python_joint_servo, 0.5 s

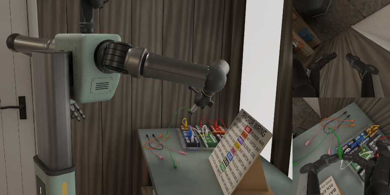R joints 73 44 -72 90 -67 17 109, 576 -101 224, 0 65 -76, 90 33 29, 5, tips 0 -14 129, 23 86 141, 0 9 131, -23 86 141. L joints 75 127 -105 138 -62 -19 33, 152 506 130, 3 9 -100, -45 89 6, 21, tips 0 21 145, 23 -103 129, 0 -19 146, -23 -102 129. Torso joints 860. Base. Camera -540 -1266 606, 57 80 -19, 82 -58 1
right.servo_j([1.266, 0.777, -1.264, 1.567, -1.165, 0.291, 1.902])
right.gripper.move(0.005)
right.move_thumb(0.000, -0.014, 0.129)
right.move_index(0.023, 0.086, 0.141)
right.move_middle(0.000, 0.009, 0.131)
right.move_ring(-0.023, 0.086, 0.141)
left.servo_j([1.302, 2.211, -1.840, 2.409, -1.090, -0.329, 0.582])
left.gripper.move(0.021)
left.move_thumb(0.000, 0.021, 0.145)
left.move_index(0.023, -0.103, 0.129)
left.move_middle(0.000, -0.019, 0.146)
left.move_ring(-0.023, -0.102, 0.129)
torso.move(0.860)
base.move(0.000, 0.000, 0.000)

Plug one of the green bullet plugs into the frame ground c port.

right.servo_j([1.281, 0.744, -1.308, 1.522, -1.146, 0.291, 1.916])
right.gripper.move(0.000)
right.move_thumb(0.000, -0.011, 0.128)
right.move_middle(0.000, 0.004, 0.128)
left.servo_j([1.302, 2.211, -1.840, 2.408, -1.090, -0.328, 0.581])
left.gripper.move(0.022)
left.move_middle(0.000, -0.018, 0.146)
